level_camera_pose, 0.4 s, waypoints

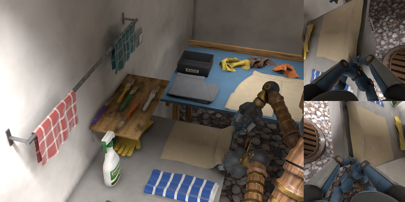R 402 1264 1451, -61 73 -30, -44 0 90, 0, tips 0 -4 174, -27 0 110, 0 12 179, 15 0 140. L 321 1265 1226, -30 73 61, 90 0 44, 0, tips 0 5 175, -27 0 110, 0 -13 180, 12 0 140. Base. Camera 2206, -1 59 81, 100 1 0
R601816613439573470456500590000t500500500i500500500m500500500r500500500 L580816556470573561590500544000t500500500i500500500m500500500r500500500 B500500500

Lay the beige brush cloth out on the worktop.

Rt500502499i501500503m500493496r506500490 L580816556470573561590500544016t500511503i501500504m500494501r506500489
